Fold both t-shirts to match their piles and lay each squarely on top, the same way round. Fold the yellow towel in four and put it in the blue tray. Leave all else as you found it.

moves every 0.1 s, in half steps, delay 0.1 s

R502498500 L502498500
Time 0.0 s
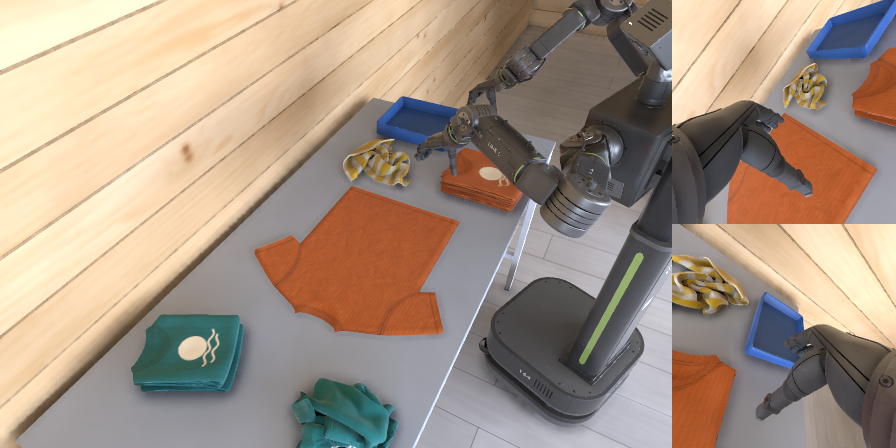C543 R604696585500600500438500578081t513490603i518589604m503590605r489590602l476588586e683626599 L558688506500600500562500422081t513510603i518411604m503411605r489410602l476412586e604652421

B499502501
B498508504
B495516508
L501500494 B493524512
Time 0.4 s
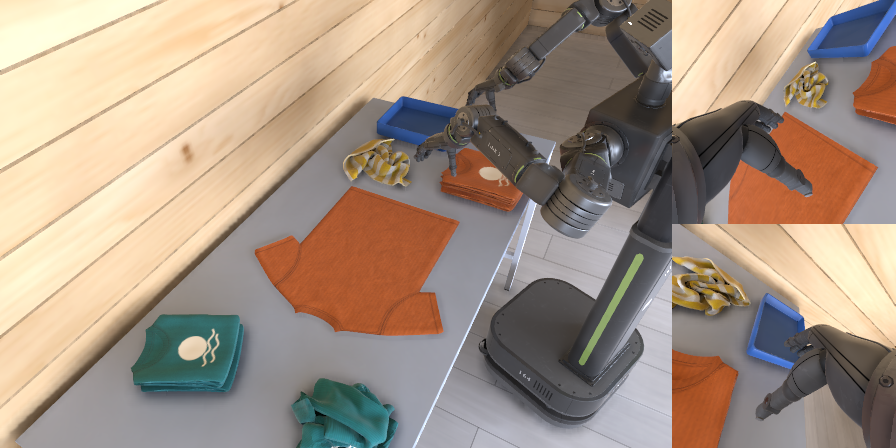C543 R602696584500600500437500578081t513490603i518589604m503590605r489590602l476588586e681626598 L557688504500600500563500422081t513510603i518411604m503411605r489410602l476412586e604652419

B490532516
B488539519
B486545522
B485550525
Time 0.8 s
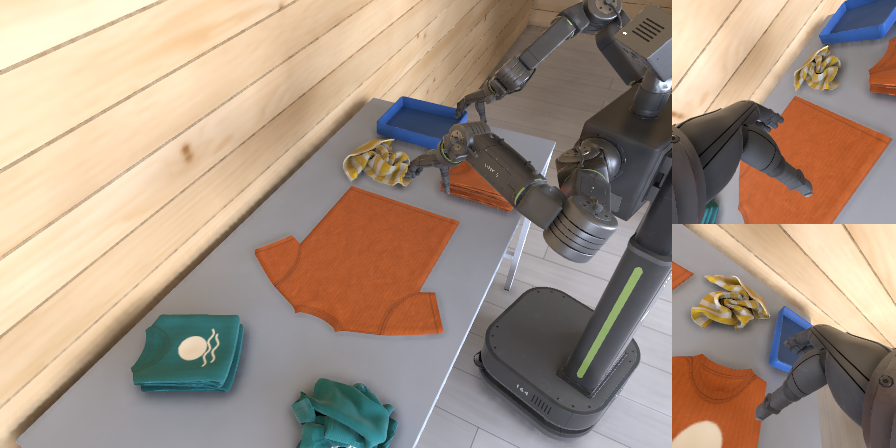C543 R590696566500600500433500575081t513490603i518589604m503590605r489590602l476588586e670626586 L548688485500600500567500425081t513510603i518411604m503411605r489410602l476412586e601652404

R502500498 B483555527
B481559529
B480561530
B480562531
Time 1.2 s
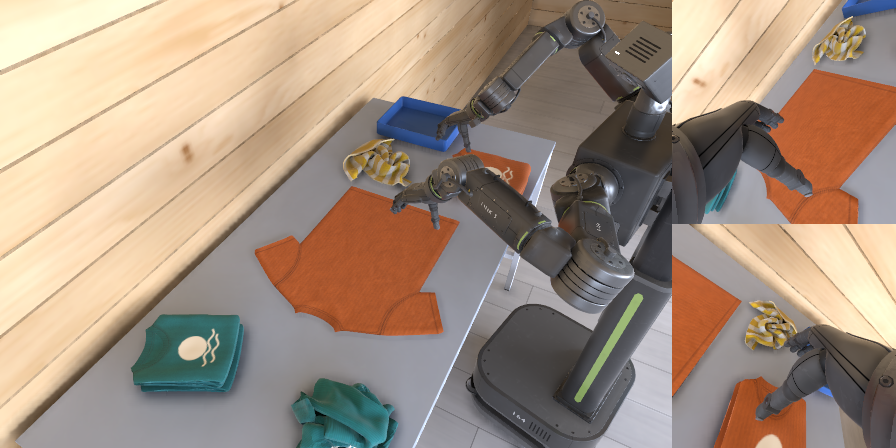C543 R571696537500600500427500569081t513490603i518589604m503590605r489590602l476588586e650626564 L537688452500600500572500431081t513510603i518411604m503411605r489410602l476412586e596652378

B480563532
B480563532
B481561530
B482558529
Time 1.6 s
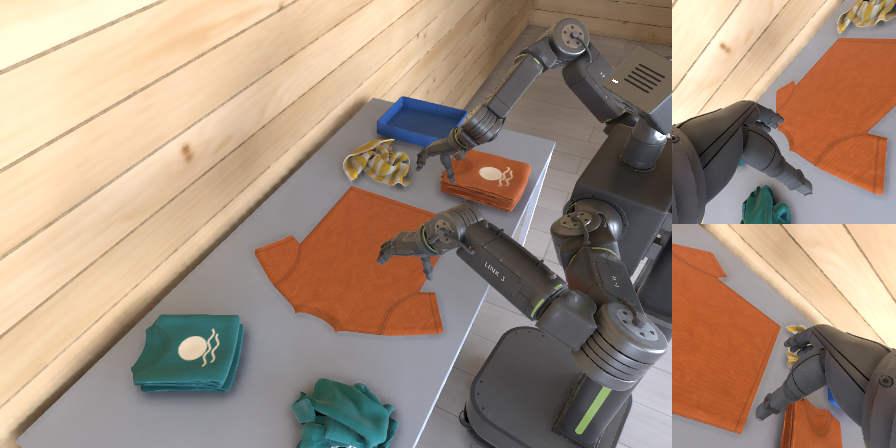C543 R554696502500600500421500562081t513490603i518589604m503590605r489590602l476588586e630626537 L527688414500600500579500438081t513510603i518411604m503411605r489410602l476412586e593652346

B483554527
B485550525
B486544522
B488538519
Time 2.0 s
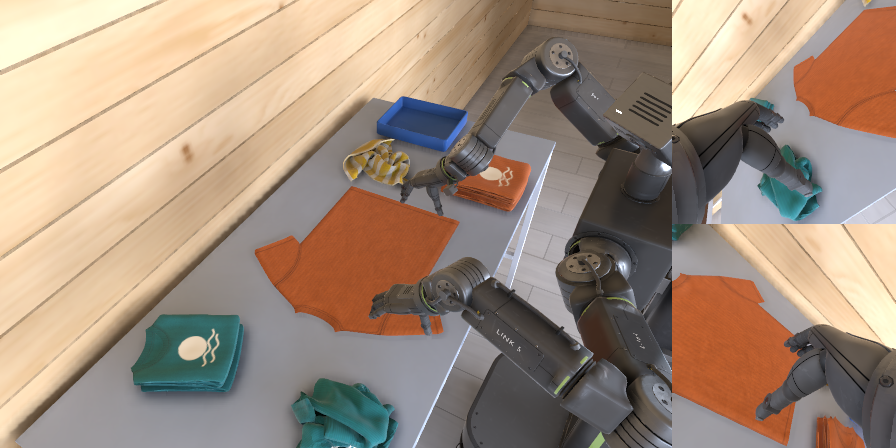C543 R541696472500600500417500556081t513490603i518589604m503590605r489590602l476588586e614626512 L522688382500600500583500444081t513510603i518411604m503411605r489410602l476412586e592652318

B491531515
B493523511
B495515507
B498507504
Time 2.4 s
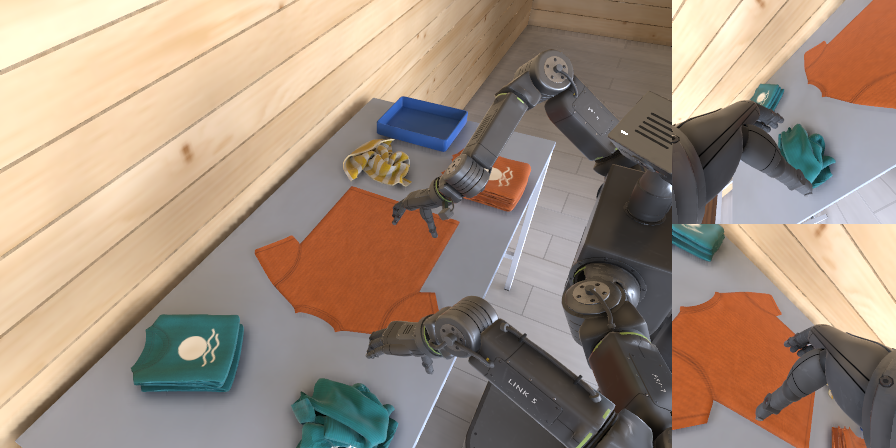C543 R536696455500600500415500552081t513490603i518589604m503590605r489590602l476588586e606626497 L520688365500600500585500448081t513510603i518411604m503411605r489410602l476412586e593652302

hold
hold
hold
hold
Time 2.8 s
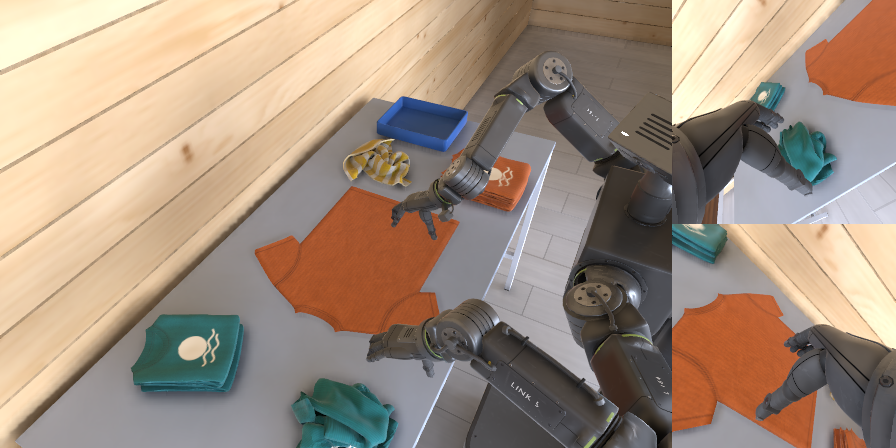C543 R536696454500600500414500552081t513490603i518589604m503590605r489590602l476588586e605626494 L520688364500600500586500448081t513510603i518411604m503411605r489410602l476412586e593652300

hold
R503490499e498494499 L503490499e498492499
R503476504e498478499 L504476502e497478501
R503456504e500460500 L503456504e497460501
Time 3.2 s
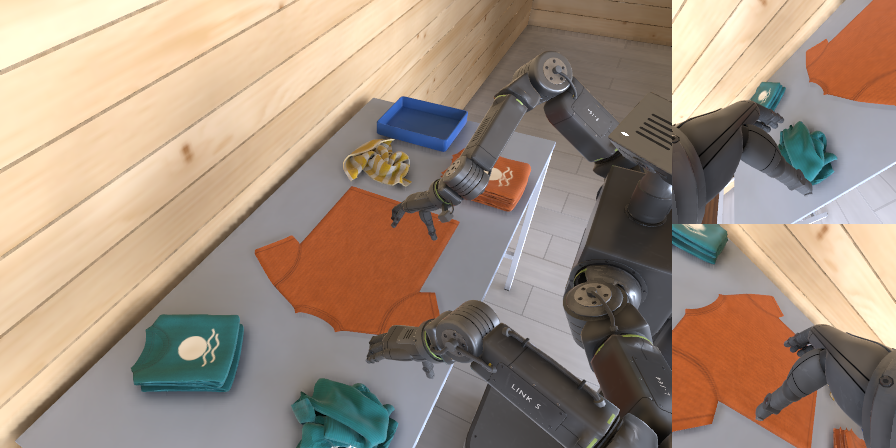C543 R536695454500600500414500552081t513490603i518589604m503590605r489590602l476588586e605625494 L520687363500600500586500448081t513510603i518411604m503411605r489410602l476412586e594652300

R504442502e501448498 L504440502e497450501
R504434500e503444499 L504434502e497446501
R503438499e501446498 L504436500e497446501
R502446501e498448499 L502448501e498448499
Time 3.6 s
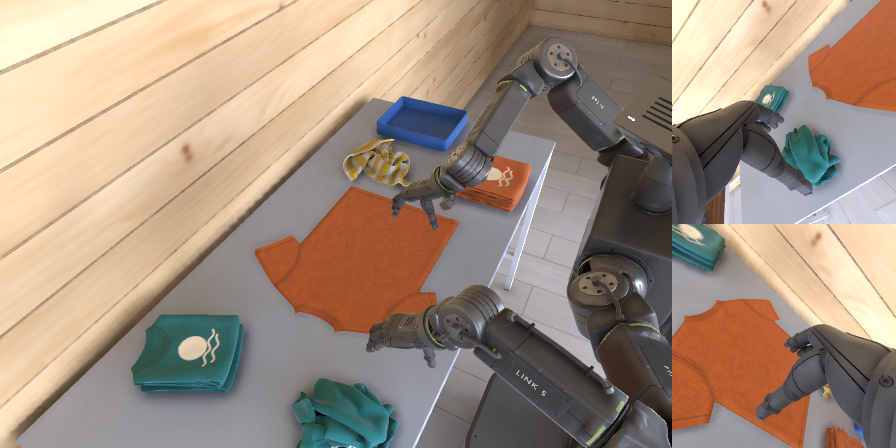C543 R536686454500600500414500552081t513490603i518589604m503590605r489590602l476588586e606618494 L520678364500600500586500448081t513510603i518411604m503411605r489410602l476412586e593645300

R502464501e494458499 L502464501e500454500
hold
hold
hold
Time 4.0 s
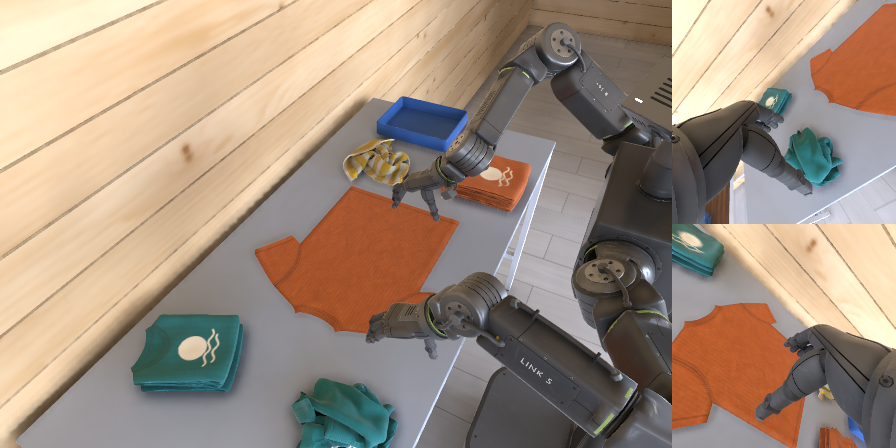C543 R535681454500600500414500552081t513490603i518589604m503590605r489590602l476588586e605611494 L520673364500600500586500448081t513510603i518411604m503411605r489410602l476412586e593637300

hold
E496500
E478501
E449503
E414504
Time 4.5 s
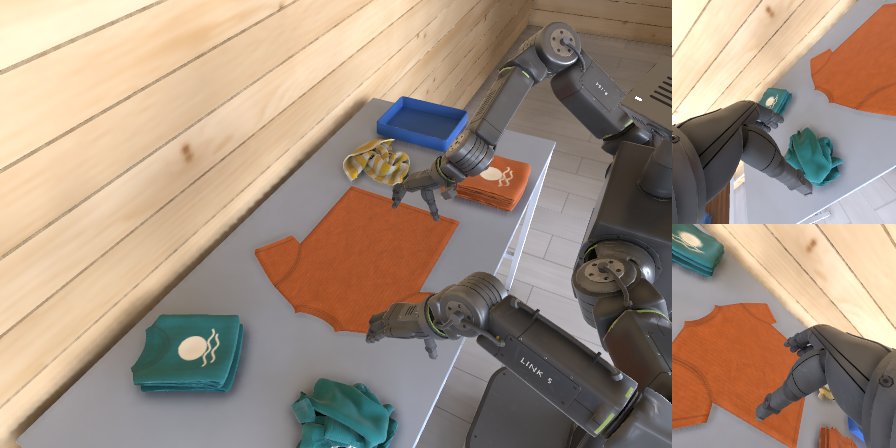C543 R536681454500600500414500552081t513490603i518589604m503590605r489590602l476588586e605611494 L520673364500600500586500448081t513510603i518411604m503411605r489410602l476412586e593637300

E384506
E364506
E359507
E369506
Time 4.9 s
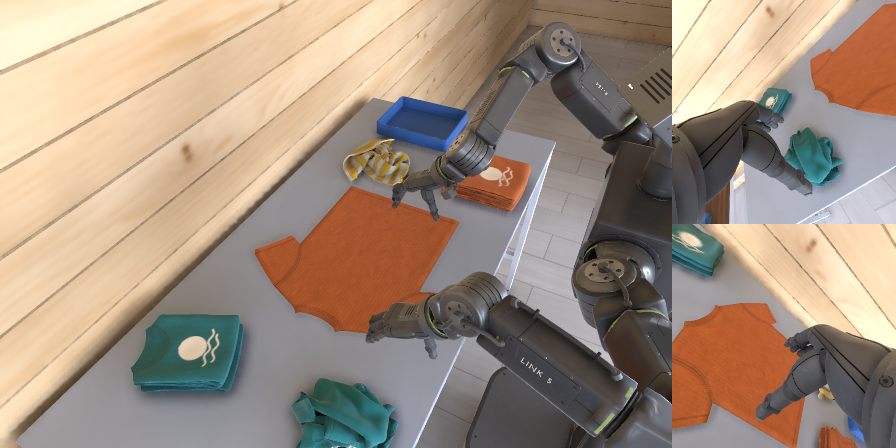C543 R535681454500600500414500552081t513490603i518589604m503590605r489590602l476588586e605611494 L520673364500600500586500448081t513510603i518411604m503411605r489410602l476412586e593637300

E393505
E428503
hold
hold
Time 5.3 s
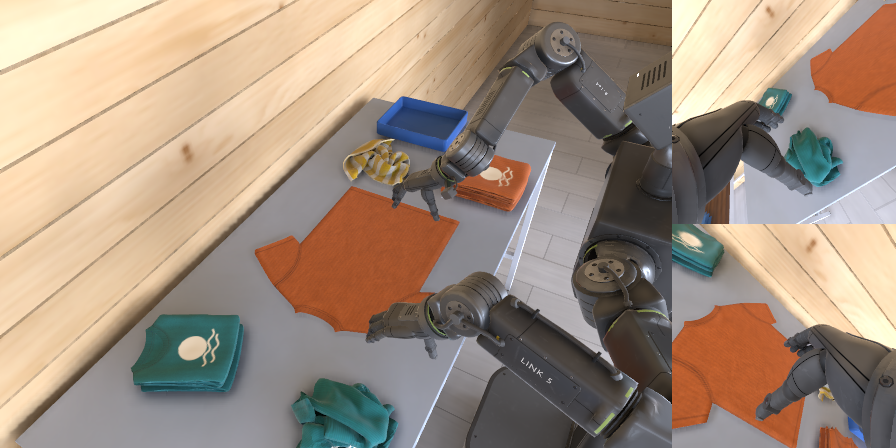C543 R536681454500600500414500552081t513490603i518589604m503590605r489590602l476588586e605611494 L520673364500600500586500448081t513510603i518411604m503411605r489410602l476412586e593637300

hold
hold
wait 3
R503494501 L503494501
R503482501e499484498 L503482501e500484500
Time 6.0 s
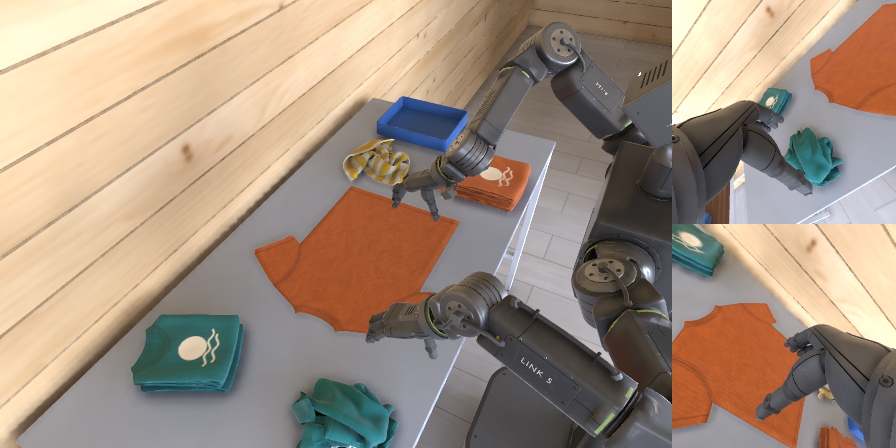C543 R536681454500600500414500552081t513490603i518589604m503590605r489590602l476588586e605611494 L520673364500600500586500448081t513510603i518411604m503411605r489410602l476412586e593637300

R503464501e499466498 L503462501e500466500
R503444501e500450500 L504444500e498452501
R504434500e502442499 L504434500e497446499
R503434501e502442499 L503434501e497444499
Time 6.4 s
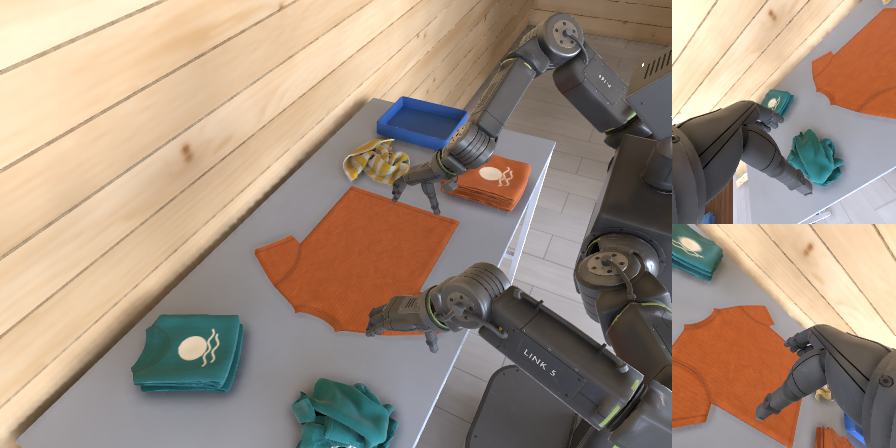C543 R535675454500600500414500552081t513490603i518589604m503590605r489590602l476588586e605606494 L520667364500600500586500448081t513510603i518411604m503411605r489410602l476412586e593633300

R503438501e500444500 L503438501e497444499
R503442501e499444498 L503442501e498444501
R503444501e499446498 L504444502e498444501
R503450501e497448499 L504450502e500446500
